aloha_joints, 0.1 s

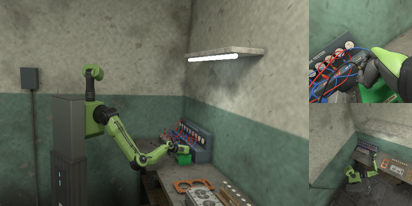R joints 7 40 92 -36 117, 623 -442 909, 87 28 -40, 30 -95 0, 2, tips 17 35 106, 18 57 107, 6 46 62, -10 43 56. Torso joints 666. Base. Camera -730 -1160 1513, 78 61 -16, 62 -78 5
[0.123, 0.692, 1.611, -0.628, 2.045, 0.02, 0.017, 0.035, 0.106, 0.018, 0.057, 0.107, 0.006, 0.046, 0.062, -0.010, 0.043, 0.056, 0.666, 0.000, 0.000, 0.000]

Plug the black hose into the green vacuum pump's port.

[0.119, 0.689, 1.604, -0.611, 2.045, 0.00, 0.019, 0.046, 0.100, 0.021, 0.046, 0.101, 0.006, 0.046, 0.062, -0.010, 0.043, 0.056, 0.666, 0.000, 0.000, 0.000]
